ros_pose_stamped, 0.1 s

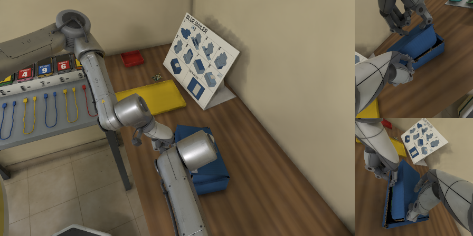R 638 -68 131, -1 -1 -100, 72 69 -1, 24, tips 15 21 122, 17 74 124, 7 47 81, -11 44 72. L 551 42 84, -23 6 -97, -93 27 24, 0, tips 27 -85 101, 32 -118 132, 5 -43 70, -11 -41 63. Base. Camera 372 -407 795, 34 59 -74, 86 -50 -1
right_pose: {position: {x: 0.6380, y: -0.0676, z: 0.1310}, orientation: {x: -0.391, y: -0.920, z: 0.003, w: 0.002}}
right_gripper: {position: 0.0235}
right_thumb: {thumb_x: 0.0148, thumb_y: 0.0208, thumb_z: 0.1220}
right_index: {index_x: 0.0174, index_y: 0.0744, index_z: 0.1235}
right_middle: {middle_x: 0.0066, middle_y: 0.0468, middle_z: 0.0805}
right_ring: {ring_x: -0.0105, ring_y: 0.0436, ring_z: 0.0716}
left_pose: {position: {x: 0.5509, y: 0.0422, z: 0.0839}, orientation: {x: 0.596, y: -0.794, z: -0.094, w: 0.072}}
left_gripper: {position: 0.0000}
left_thumb: {thumb_x: 0.0272, thumb_y: -0.0852, thumb_z: 0.1014}
left_index: {index_x: 0.0317, index_y: -0.1180, index_z: 0.1315}
left_middle: {middle_x: 0.0055, middle_y: -0.0435, middle_z: 0.0701}
left_ring: {ring_x: -0.0106, ring_y: -0.0409, ring_z: 0.0632}
base: {forward: 0.0000, left: 0.0000, turn_left: 0.000}

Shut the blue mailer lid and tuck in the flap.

right_pose: {position: {x: 0.6327, y: -0.0666, z: 0.1223}, orientation: {x: -0.390, y: -0.921, z: 0.002, w: 0.001}}
right_gripper: {position: 0.0178}
right_thumb: {thumb_x: 0.0158, thumb_y: 0.0248, thumb_z: 0.1220}
right_index: {index_x: 0.0184, index_y: 0.0694, index_z: 0.1235}
right_middle: {middle_x: 0.0066, middle_y: 0.0468, middle_z: 0.0807}
right_ring: {ring_x: -0.0105, ring_y: 0.0428, ring_z: 0.0712}
left_pose: {position: {x: 0.5478, y: 0.0423, z: 0.0779}, orientation: {x: 0.599, y: -0.797, z: -0.060, w: 0.043}}
left_thumb: {thumb_x: 0.0273, thumb_y: -0.0849, thumb_z: 0.1016}
left_index: {index_x: 0.0315, index_y: -0.1156, index_z: 0.1323}
left_middle: {middle_x: 0.0057, middle_y: -0.0432, middle_z: 0.0695}
